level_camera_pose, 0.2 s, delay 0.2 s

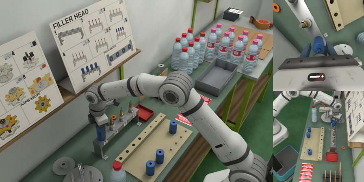R -176 939 870, 0 100 0, 48 0 -87, 53. Base. Camera 1084, -1 63 78, 100 1 0
R456735468500600500548500413053 B500500500

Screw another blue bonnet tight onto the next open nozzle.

R456725468500600500563500423053
